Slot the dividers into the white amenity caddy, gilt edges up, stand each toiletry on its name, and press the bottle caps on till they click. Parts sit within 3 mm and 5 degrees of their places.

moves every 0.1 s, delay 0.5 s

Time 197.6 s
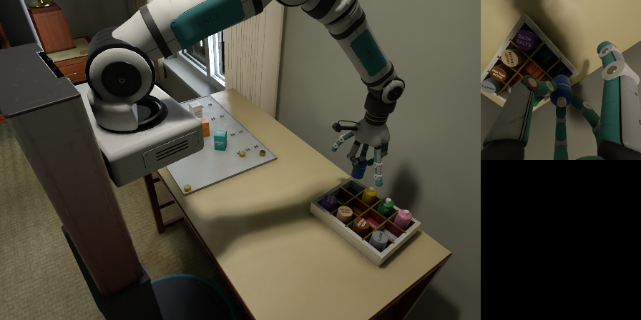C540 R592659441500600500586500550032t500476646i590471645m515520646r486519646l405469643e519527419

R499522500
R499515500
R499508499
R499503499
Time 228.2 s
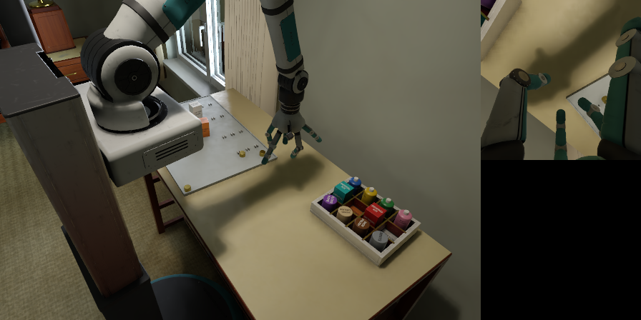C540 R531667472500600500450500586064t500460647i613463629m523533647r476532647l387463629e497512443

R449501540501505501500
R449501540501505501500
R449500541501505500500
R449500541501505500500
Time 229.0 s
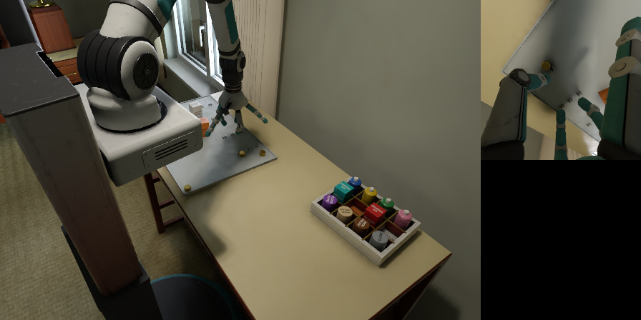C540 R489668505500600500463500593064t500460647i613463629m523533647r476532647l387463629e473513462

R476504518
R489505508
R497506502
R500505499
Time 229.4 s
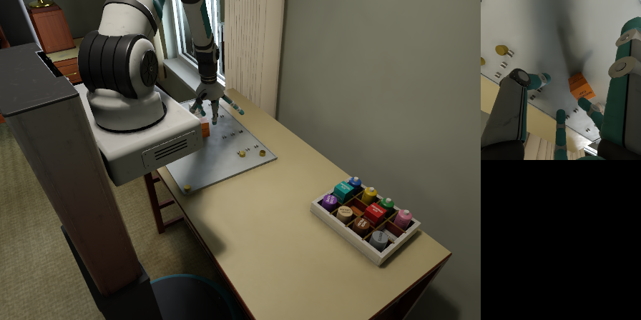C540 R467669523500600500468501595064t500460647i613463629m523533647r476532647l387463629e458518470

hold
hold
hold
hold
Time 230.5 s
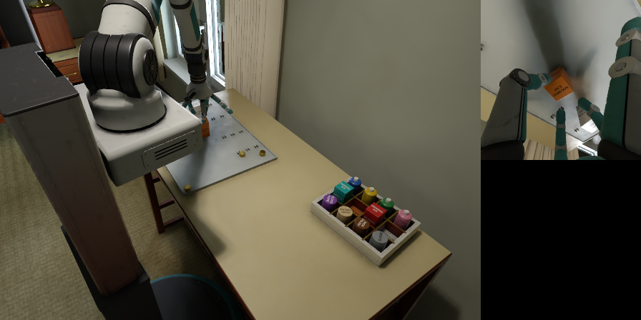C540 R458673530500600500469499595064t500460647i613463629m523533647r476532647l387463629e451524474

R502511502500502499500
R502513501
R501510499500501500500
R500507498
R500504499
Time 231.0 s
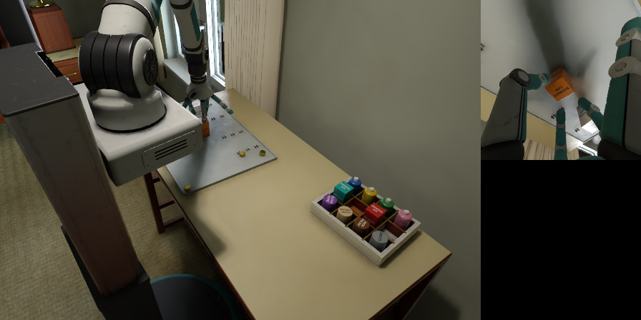C540 R458673530500600500469500595064t500460647i613463629m523533647r476532647l387463629e452525475

hold
hold
hold
Rt500509500i503499497m498496501r503497501l499500499
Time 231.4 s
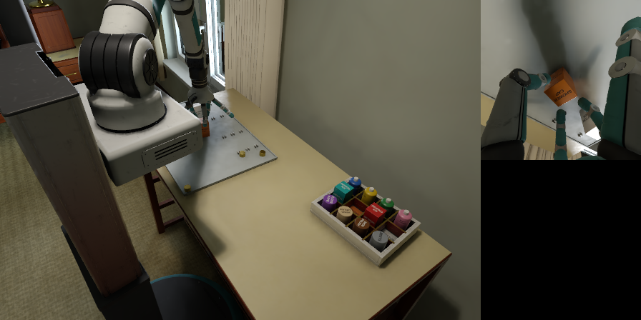C540 R459678530500600500471500596064t500460647i613463629m523533647r476532647l387463629e452528476

hold
Rt500510500i503499497m497496501r502497501
Ri503499497m496495500r503495500
Ri503499497m496495500r503495500
Rm496494499r504495500
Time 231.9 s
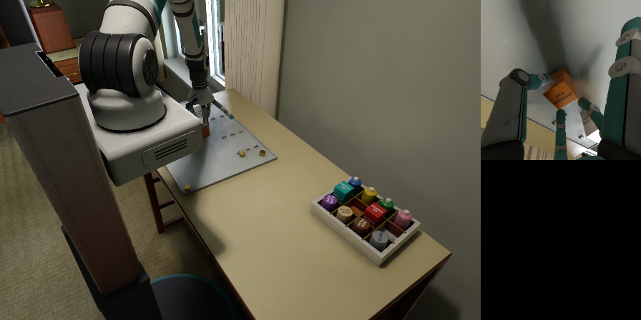C540 R459679531500600500471500596064t500460647i613463629m523533647r476532647l387463629e452529477

Rt500502499m495493498r504494499
Rt500503498m495492497r504493498
Rt500505497i499500501m494492496r504492497
Rt500507496m495492496r505491496
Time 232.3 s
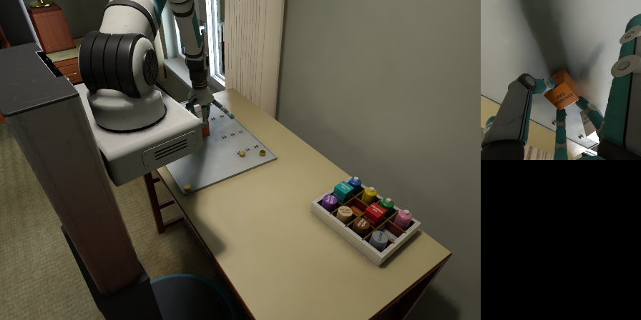C540 R459679531500600500471500596049t500471647i617462625m520527648r480528648l386463628e452529477

Rt500510495m495492496
Rt500512496
R500498498
R502492497
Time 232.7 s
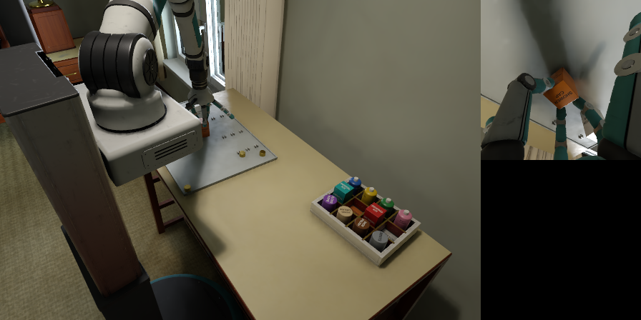C540 R459679531500600500471500596044t500469647i618462623m516523647r482525648l386463628e452529477

R506486494
R516484485500503500500
R527487474500506500500
R539488466500508500500
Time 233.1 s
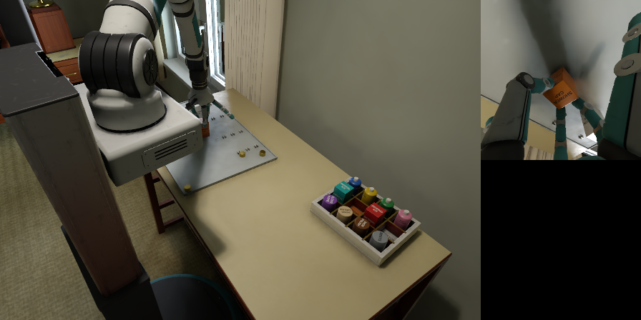C540 R459679531500600500471500596042t500469647i618462624m515522646r483524647l386463628e452529477

R546488459500510500500
R549489457500512500500
R549490456500514500500
R549491456499514500500
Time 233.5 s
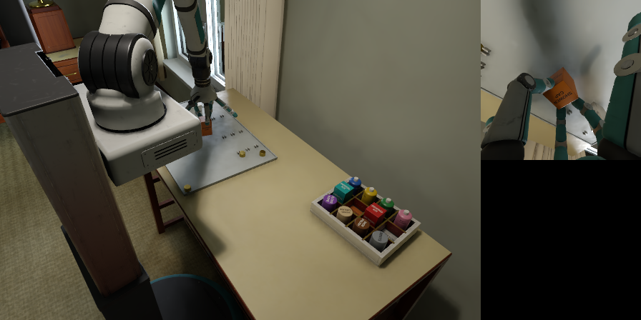C540 R466674525500600500476500597042t500470647i618462624m515523646r483524647l386463628e456523473

R549491457499515500500
R549491457500515500500
R549490456500516499500
R549490456499516499500
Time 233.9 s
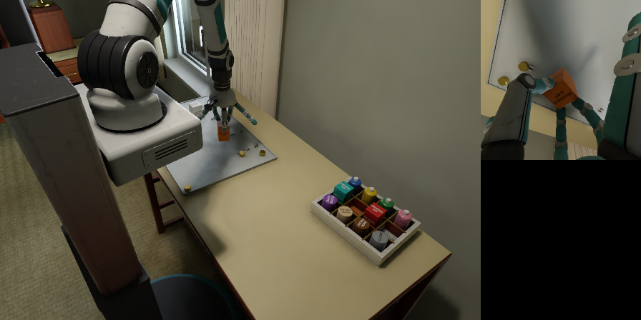C540 R484670510500600501490499600042t500470647i618462624m515523646r483524647l386463628e466517467

R550491457499516500500
R550491456500517500500
R550491457500517499500
R549491457499517499500
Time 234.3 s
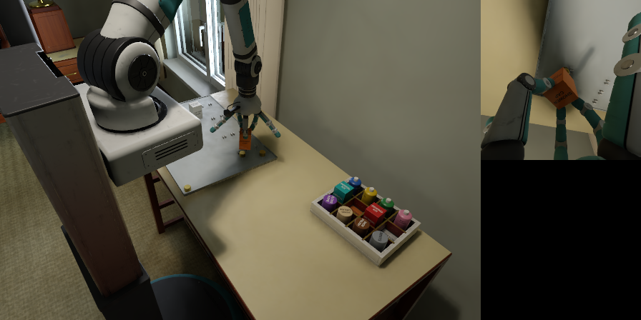C540 R506666491499600501513499599042t500470647i618462624m515523646r483524647l386463628e481512456

R549491457499516500500
R549491457500516500500
R549491456500516499500
R549490456499515499500
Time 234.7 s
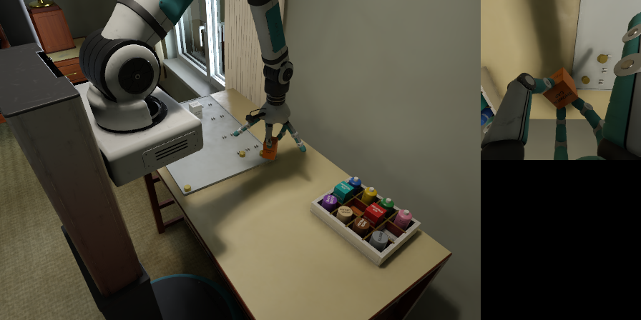C540 R528662473499600501537500593042t500470647i618462624m515523646r483524647l386463628e493509444

R550490457499514499500
R550491458500513500500
R548492458500512500500
R547493459499511499500
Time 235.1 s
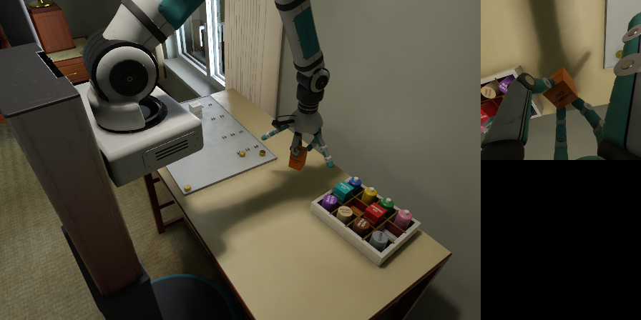C540 R550659455499600501559500581042t500470647i618462624m515523646r483524647l386463628e503509430

R543495462499509499500
R533497470500506499500
R522500479
R510503490
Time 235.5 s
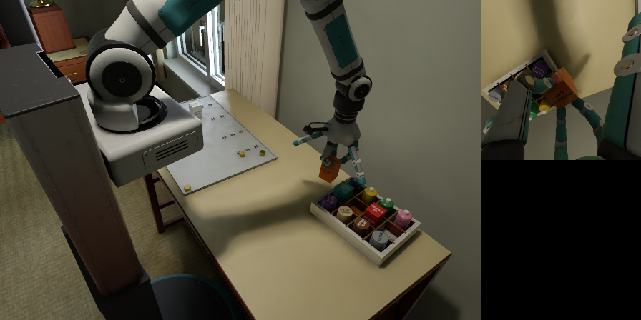C540 R572655436499600501574500567042t500470647i618462624m515523646r483524647l386463628e511512418

R503505497499500500500
R499504500
R499502501
hold
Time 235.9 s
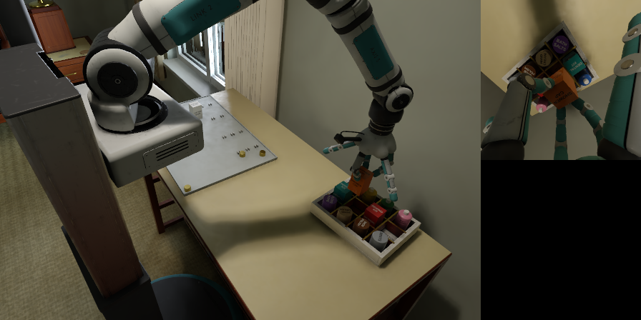C540 R589654422500600501581500558042t500470647i618462624m515523646r483524647l386463628e517518409

hold
hold
hold
hold
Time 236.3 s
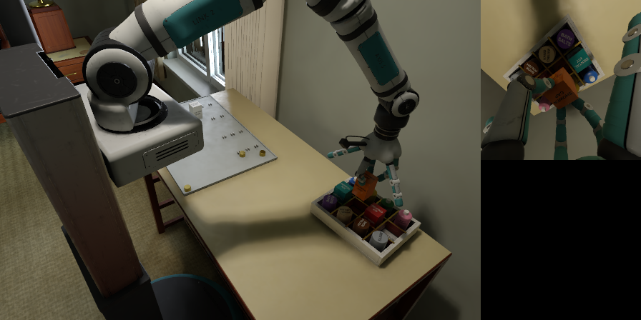C540 R591656420499600500582501558042t500470647i618462624m515523646r483524647l386463628e519522408

R498499501
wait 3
R497510498
R496523497501500499500
R496531498
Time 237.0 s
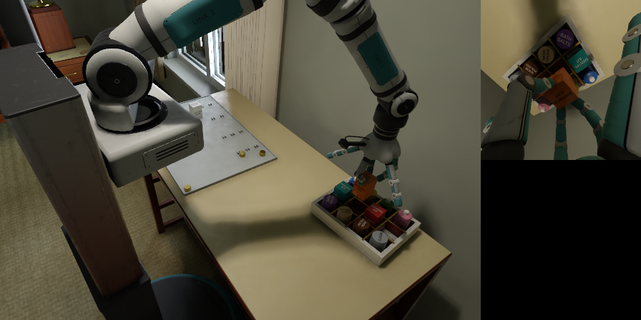C540 R590656421499600500582500558042t500470647i618462624m515523646r483524647l386463628e519522408

R498532499
R499529500
R499523500
R499514500
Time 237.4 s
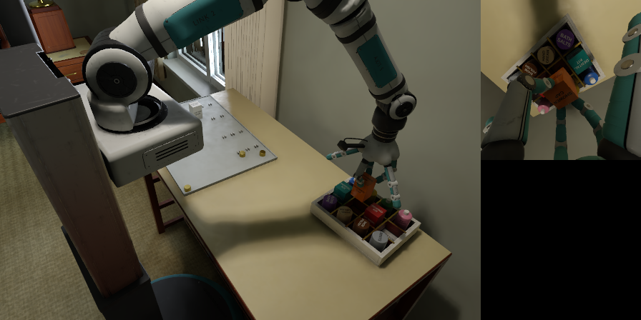C540 R590660420500600500581500558042t500470647i618462624m515523646r483524647l386463628e520523408

R498508499
R499503499
hold
R499499500
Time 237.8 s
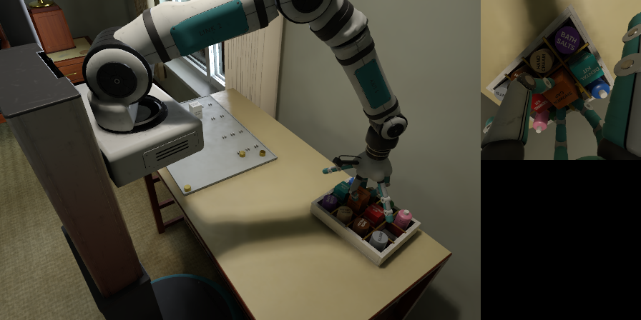C540 R590673420500600501582500558042t500470647i618462624m515523646r483524647l386463628e524532409

hold
R499499500
R500500499
R500501499
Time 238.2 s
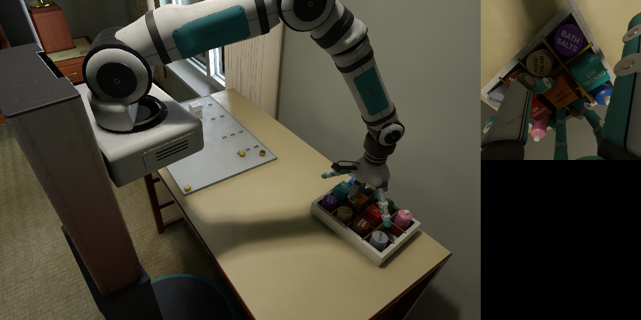C540 R590677420500600501582499558042t500470647i618462624m515523646r483524647l386463628e525535409

R500502499
R499502500
hold
Rt500502499m501498500r502496499
Rt500504499m501497500r503494499
Rt500506499m501496500
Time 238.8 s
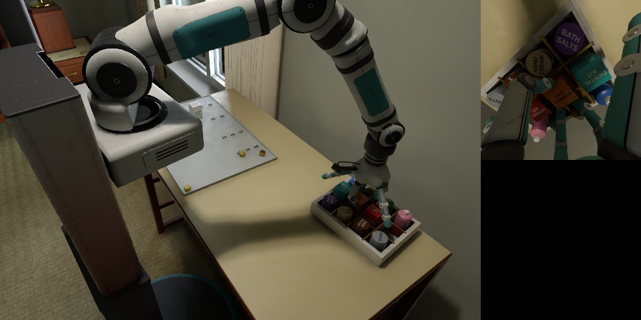C540 R590677420500600501582499558042t500470647i618462624m515523646r483524647l386463628e525536409

Rt500506499r501495499
Rt500502499m500499499r500498499
R499499499t500499499m499500499r499500499
Rm500501499r499501499
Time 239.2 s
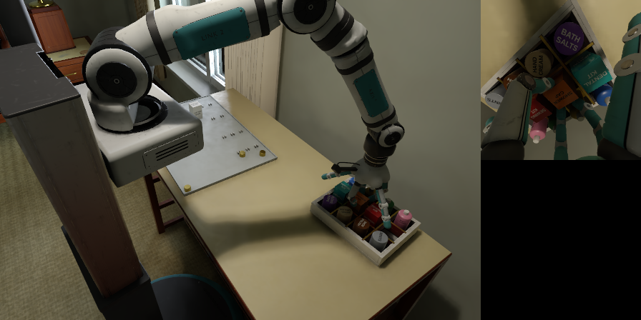C540 R590678420500600501582499558043t500469647i618462624m516523647r483524647l386463628e525536409

Rt500499500
Rt500499500m501501500r499501500
Rt500497500m502503500r498503500
Rt500494499i499501502m505506500r495505500
R499497500t500492500i497501503m506508500r494507500l501500501
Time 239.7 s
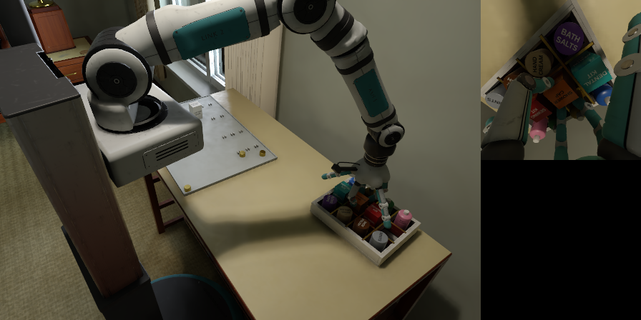C540 R590677420500600501582499558044t500468647i618462624m516523647r483525648l386463628e525536409

R499491500t500495500i496501504m505506500r495505500
R497484502500499500500t500499500
R488478510500498500500i501500499
R478476521500496500500
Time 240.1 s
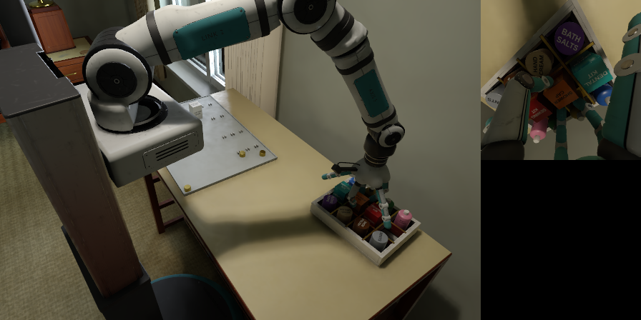C540 R590678420500600501582499558052t500464647i617462624m518527647r481528647l386463628e525536409

R466480534500493500500
R457487543500490500500i502499498r500499500
R452494547500488500500
R451497548500487500500
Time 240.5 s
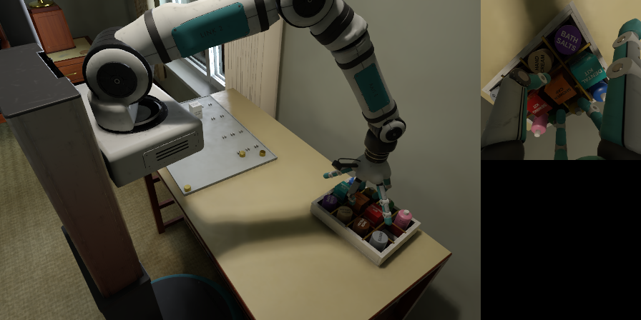C540 R589673421500600501581499559064t500460647i612463630m523532647r476533647l387463628e524533409

R452499548500486501500i500500499
R452500547500485501500i499500500
R452501547500484500500
R453500547501483500500
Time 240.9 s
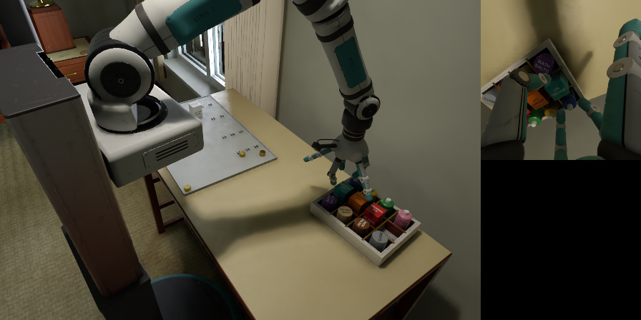C540 R574666436501600501573499568064t500460647i612464630m523533647r476533647l387463629e517522417

R453500547501483501500i502500498
R452500546500483501500
R452500547500482500500i502500498
R453500547501482500500i505498495
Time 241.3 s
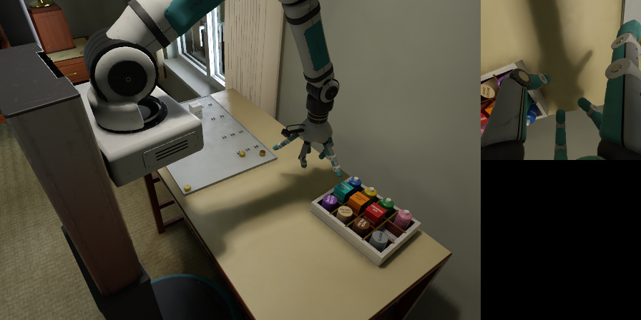C540 R553666457501600500557500582064t500460647i610464632m523533647r476532647l387463629e508516430

R453500547501482501500
R453500546501482501500
R453500546501482501500
R453500546500482501500i502499498
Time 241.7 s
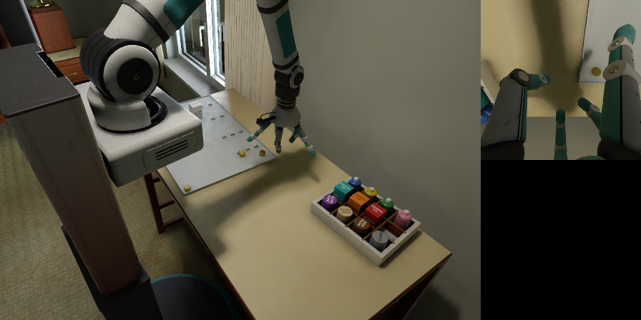C540 R532667478500600500534500594064t500460647i608465634m523533647r476532647l387463629e498514444

R453500546500483500500
R453500546501483500500
R453500546501483501500i504499496
R453500547501484501500
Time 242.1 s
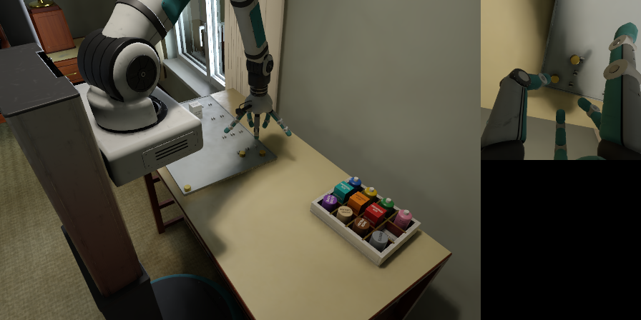C540 R511667498500600500507500600064t500460647i609464633m523533647r476532647l387463629e485515456

R453500547501484500500
R453500546501485500500
R453500546500486501500
R454501546500487501500
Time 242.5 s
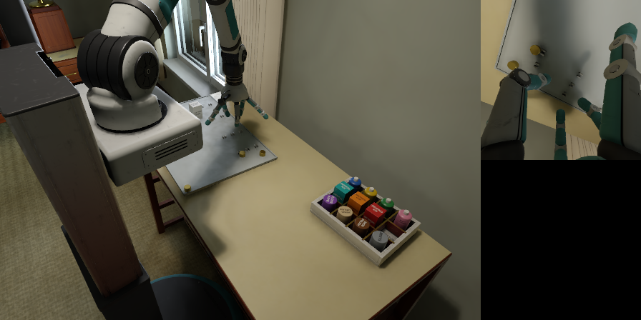C540 R490667519501600500481500598064t500460647i609464633m523533647r476532647l387463629e471518466

R455502544501489500500
R458502540501491500500
R468503531501494500500
R479504521501497501500
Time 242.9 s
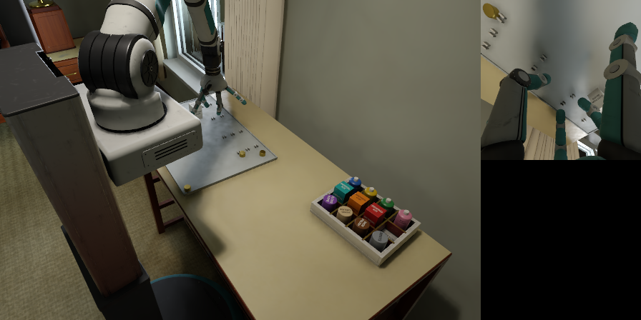C540 R467668542500600500456501590064t500460647i609464633m523533647r476532647l387463629e455528476

R489505510
R497506502
R500504499501500500500
hold
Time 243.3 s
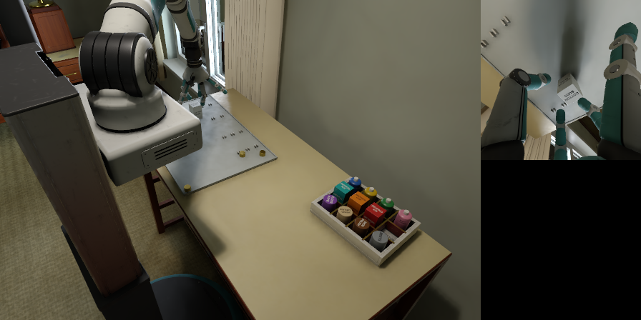C540 R449670560501600499444501583064t500460647i609464633m523533647r476532647l387463629e445541481

R500500498
hold
hold
hold
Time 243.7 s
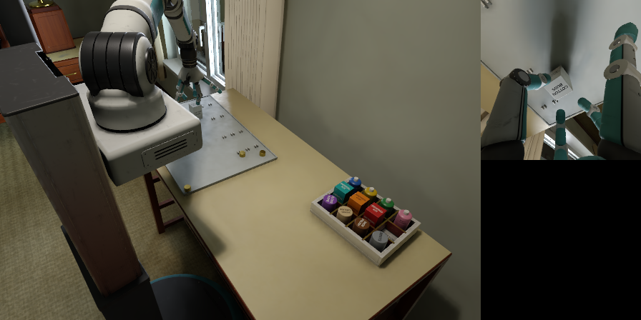C540 R446672563500600500444500583064t500460647i609464633m523533647r476532647l387463629e444545482

hold
hold
R501498497
hold
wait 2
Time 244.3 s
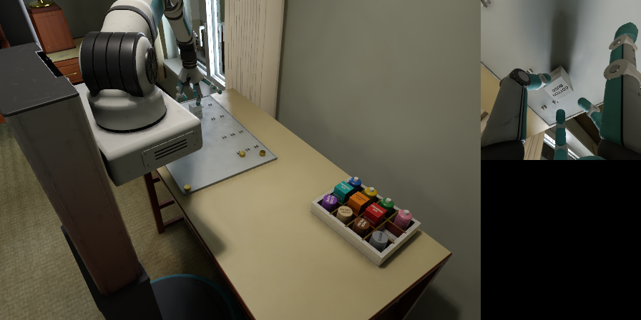C540 R446673563500600500443500582064t500460647i609464633m523533647r476532647l387463629e444546482

R501505500
R502511502
R501513501
R500510500500501500500
R500507498
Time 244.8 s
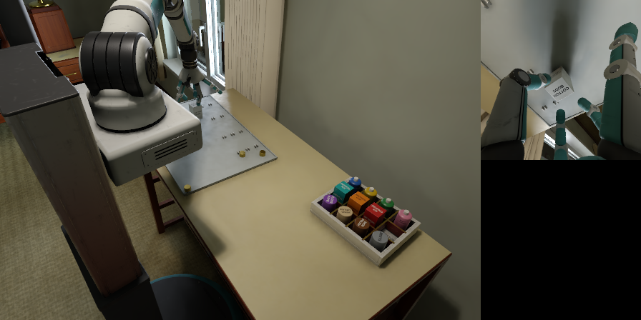C540 R447672562500600500443500582064t500460647i609464633m523533647r476532647l387463629e444545482

R500503498
R500501498
hold
hold
